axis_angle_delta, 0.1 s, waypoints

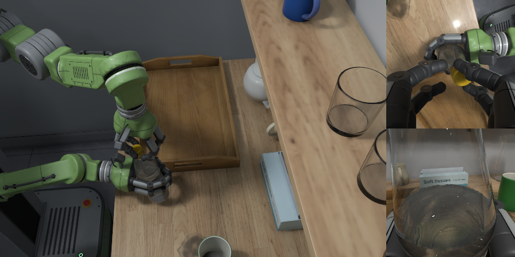R 590 -216 98, 98 -18 -6, -18 -98 1, 0, tips 18 -6 142, 18 3 143, -18 4 143, -18 -6 143. L 538 -204 220, 0 -1 -100, -93 38 0, 7, tips 20 11 141, 18 -12 143, -18 -14 143, -18 26 146. Camera 644 -718 946, 2 62 -79, 100 -7 -3

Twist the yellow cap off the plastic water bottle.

right position: 0.0 0.0 -0.1; rotation: 0.76 0.65 -0.03 1.2; thumb: 0.0 2.8 -2.1; index: 0.0 -3.1 -1.9; middle: 0.0 -3.6 -2.7; ring: 0.0 3.5 -2.6
left position: 0.0 0.2 -0.1; rotation: 0.02 -0.02 -1.00 16.7; gripper: 0.0; thumb: -0.2 0.2 0.1; index: 0.0 0.8 -0.3; middle: 0.0 0.8 -0.3; ring: 0.0 -1.8 -0.6
